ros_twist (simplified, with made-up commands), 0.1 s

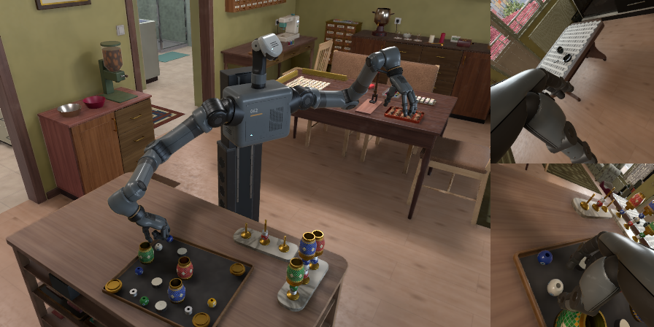R 308 -581 63, 0 1 -100, 36 93 0, 23, tips 16 19 123, 26 74 125, 6 44 75, -13 40 66. L 422 462 445, 0 0 -100, -100 0 0, 96, tips 17 13 122, 29 -106 123, 6 -107 125, -18 -107 121. Camera 1442 -857 1020, -76 43 -49, 49 87 2

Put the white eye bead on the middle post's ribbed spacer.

right_twist: {linear: {x: -0.005, y: -0.001, z: -0.072}, angular: {x: 0.00, y: 0.00, z: 0.00}}
right_gripper: {position: 0.023}
right_thumb: {thumb_x: 0.000, thumb_y: 0.000, thumb_z: 0.000}
right_index: {index_x: 0.000, index_y: 0.000, index_z: 0.000}
right_middle: {middle_x: 0.000, middle_y: 0.000, middle_z: 0.000}
right_ring: {ring_x: 0.000, ring_y: 0.000, ring_z: 0.000}
left_twist: {linear: {x: 0.000, y: 0.000, z: 0.000}, angular: {x: 0.00, y: 0.00, z: 0.00}}
left_gripper: {position: 0.096}
left_thumb: {thumb_x: 0.000, thumb_y: 0.000, thumb_z: 0.000}
left_index: {index_x: 0.000, index_y: 0.000, index_z: 0.000}
left_middle: {middle_x: 0.000, middle_y: 0.000, middle_z: 0.000}
left_ring: {ring_x: 0.000, ring_y: 0.000, ring_z: 0.000}
